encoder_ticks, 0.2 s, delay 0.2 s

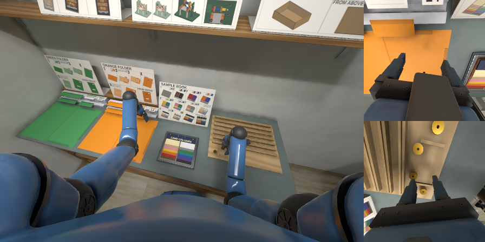R joints 9 1 109 1 -110 -110, 432 -268 67, 0 1 -100, -98 -19 -1, 41. L joints 13 34 68 2 -98 -34, 635 339 112, 8 -1 -100, -36 -93 -2, 94. Torso joints 756. Base. Camera 103 4 833, 58 3 -81, 6 -100 0
2148,2061,3283,2054,802,801,41,2198,2437,2827,2066,928,1659,94,756,0,0,2048

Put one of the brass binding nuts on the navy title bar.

2199,2049,3268,2051,829,740,41,2198,2436,2828,2066,928,1659,94,756,0,0,2048
